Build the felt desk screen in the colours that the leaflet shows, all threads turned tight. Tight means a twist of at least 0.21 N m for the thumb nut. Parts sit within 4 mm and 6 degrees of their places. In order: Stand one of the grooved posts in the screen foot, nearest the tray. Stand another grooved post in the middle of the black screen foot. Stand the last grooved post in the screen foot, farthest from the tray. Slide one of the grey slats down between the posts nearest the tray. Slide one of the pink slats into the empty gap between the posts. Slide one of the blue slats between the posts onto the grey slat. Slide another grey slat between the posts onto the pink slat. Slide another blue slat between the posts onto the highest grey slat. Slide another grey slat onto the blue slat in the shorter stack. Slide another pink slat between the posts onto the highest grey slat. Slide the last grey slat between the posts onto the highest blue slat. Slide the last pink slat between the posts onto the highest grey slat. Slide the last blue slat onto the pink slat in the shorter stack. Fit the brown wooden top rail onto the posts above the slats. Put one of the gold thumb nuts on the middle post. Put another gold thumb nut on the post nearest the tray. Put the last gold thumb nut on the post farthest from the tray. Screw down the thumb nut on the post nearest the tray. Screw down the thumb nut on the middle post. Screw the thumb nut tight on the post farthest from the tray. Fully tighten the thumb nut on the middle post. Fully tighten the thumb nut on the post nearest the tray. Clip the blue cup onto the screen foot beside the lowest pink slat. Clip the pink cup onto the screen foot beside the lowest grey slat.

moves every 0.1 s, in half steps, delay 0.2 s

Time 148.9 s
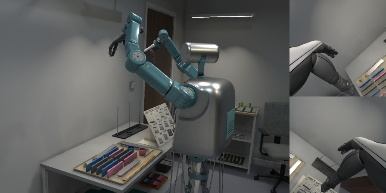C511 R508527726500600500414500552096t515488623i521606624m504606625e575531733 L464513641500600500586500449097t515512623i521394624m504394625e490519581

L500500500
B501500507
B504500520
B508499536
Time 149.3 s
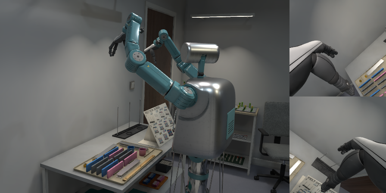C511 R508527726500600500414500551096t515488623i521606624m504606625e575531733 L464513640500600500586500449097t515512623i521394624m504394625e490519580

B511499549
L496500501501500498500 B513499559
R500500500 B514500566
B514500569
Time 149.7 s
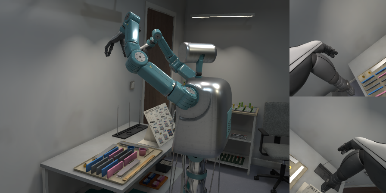C511 R486527713500600500407500536096t515488623i521606624m504606625e555531732 L458513622500600500593500464097t515512623i521394624m504394625e492519569

B514499569
B514499566
B513499559
B510500548
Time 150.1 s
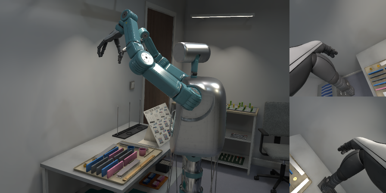C511 R464527693500600500401500516096t515488623i521606624m504606625e526531726 L455513597500600500599500484097t515512623i521394624m504394625e500519553

B507500534
B504500520
hold
hold
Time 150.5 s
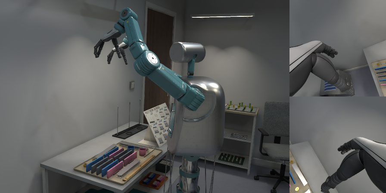C511 R455527682500600501400500507096t515488623i521606624m504606625e512531719 L455513586500600500600500493097t515512623i521394624m504394625e505519545

hold
hold
hold
hold
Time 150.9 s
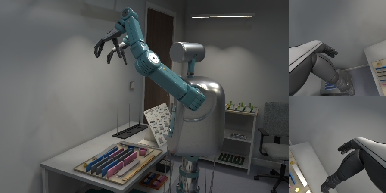C511 R456527683500600500400500507096t515488623i521606624m504606625e512531720 L455513586500600500600500493097t515512623i521394624m504394625e505519545

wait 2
Ri499500500m500496500
Ri497500500m500476497
Ri496500500m501449480
Ri495500500m502444456
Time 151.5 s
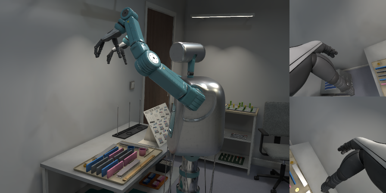C511 R455527683500600500400500507096t515488623i520606624m504599625e512531719 L455513586500600500600500493097t515512623i521394624m504394625e505519545

Rm502464456
Rm501486471
hold
Rm500499494
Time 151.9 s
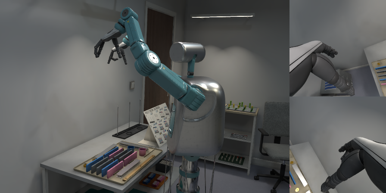C511 R455527683500600500400500507072t515488623i515605624m506545580e512531719 L455513586500600500600500493097t515512623i521394624m504394625e505519545

hold
Rm500500497
hold
hold
